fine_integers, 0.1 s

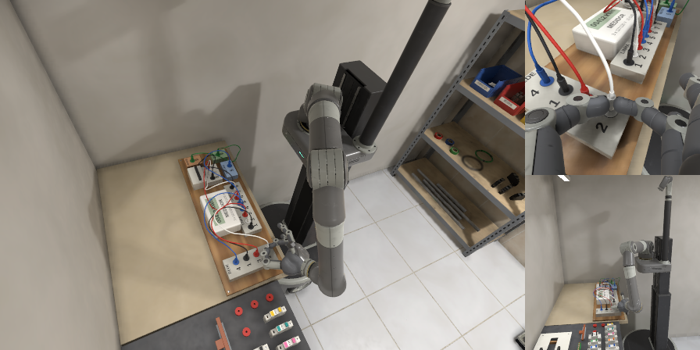R 354 278 932, 37 -81 -45, -91 -41 -2, 4, tips 0 -16 158, 30 94 176, 0 11 161, -30 94 176. Base. Camera 681 671 1952, -34 -55 -76, -90 41 11
35392,27779,93190,19140,-12469,11919,378,0,-1578,15825,3034,9401,17628,0,1131,16139,-3034,9387,17635,0,0,0

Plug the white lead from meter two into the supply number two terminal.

35397,27798,92983,19146,-12467,11917,0,0,-478,15125,3034,9443,17609,0,-770,14939,-3034,9429,17617,-15,1,2
